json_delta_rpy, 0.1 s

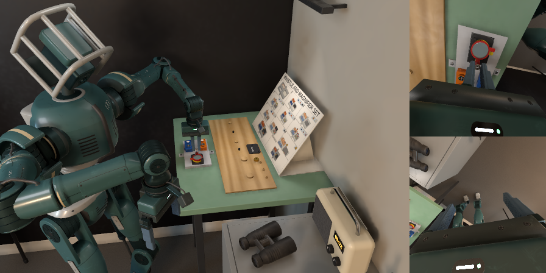R 495 -223 260, 0 0 -100, 0 -100 0, 110. L 270 376 59, 0 0 -100, -85 -52 0, 13. Base. Camera 871 -718 904, -38 75 -54, 90 43 -4

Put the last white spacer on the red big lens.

{"left": {"position": {"x": -0.2, "y": 0.1, "z": -1.0}, "rotation": {"roll": -0.4, "pitch": -0.3, "yaw": 0.0}, "grip": 0.09}}
